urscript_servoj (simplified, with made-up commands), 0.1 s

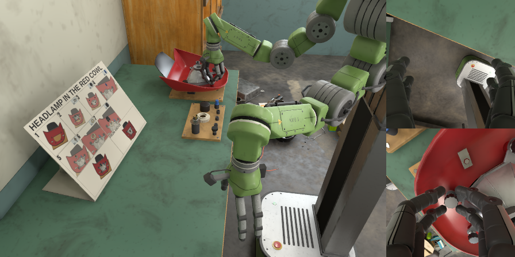R joints 8 10 20 84 116 153 134, 518 -257 60, 1 0 -100, 90 -44 0, 14, tips 19 -15 146, 18 15 147, -18 16 147, -18 -15 147. L joints 48 -17 82 46 56 -142 119, 362 507 125, 0 0 -100, 36 -93 0, 126, tips 18 74 147, 18 -74 147, -18 -74 147, -18 74 147. Torso joints 783. Base. Camera 386 979 730, 14 -78 -61, -99 -17 -2
right: servoj([0.1383, 0.1793, 0.3570, 1.4723, 2.0225, 2.6693, 2.3327])
right: rq_move(226)
right: set_thumb([0.019, -0.015, 0.146])
right: set_index([0.018, 0.015, 0.147])
right: set_middle([-0.018, 0.016, 0.147])
right: set_ring([-0.018, -0.015, 0.147])
left: servoj([0.8352, -0.3042, 1.4288, 0.7991, 0.9718, -2.4805, 2.0697])
left: rq_move(0)
left: set_thumb([0.018, 0.074, 0.147])
left: set_index([0.018, -0.074, 0.147])
left: set_middle([-0.018, -0.074, 0.147])
left: set_ring([-0.018, 0.074, 0.147])
set_torso([0.783])
set_base([0.000, 0.000, 0.0000])

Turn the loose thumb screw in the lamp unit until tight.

right: servoj([0.1410, 0.1371, 0.4464, 1.4071, 2.0572, 2.6304, 1.8226])
right: set_middle([-0.018, 0.016, 0.146])
right: set_ring([-0.018, -0.014, 0.147])
set_base([0.000, 0.000, 0.0001])
